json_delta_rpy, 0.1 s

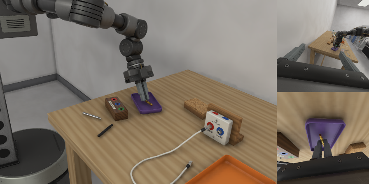R 459 -641 29, 6 -51 -86, 99 12 0, 8. L 447 23 318, 42 -90 -7, -91 -42 -3, 110. Camera -9 -1475 529, 42 79 -45, 89 -45 3

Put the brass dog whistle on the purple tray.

{"right": {"position": {"x": -0.8, "y": 0.4, "z": -3.0}, "grip": 0.01}}
